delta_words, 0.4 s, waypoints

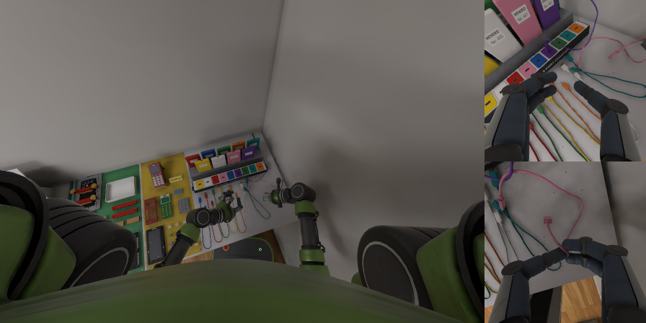R 161 878 256, -1 98 22, 100 0 6, 0, tips 0 -5 129, 12 5 130, -12 7 131. L -39 840 253, 29 62 73, 83 21 -51, 25, tips 0 22 145, 12 -21 146, -12 -20 146. Base. Head 3 62. Camera 953, 0 88 47, 100 0 0

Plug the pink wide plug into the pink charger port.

R down 2 away 2 tipaway 0t500503498i500498500m500497498 L near 1 open 1t500500500i500500500m500500500 B500500500 E500500
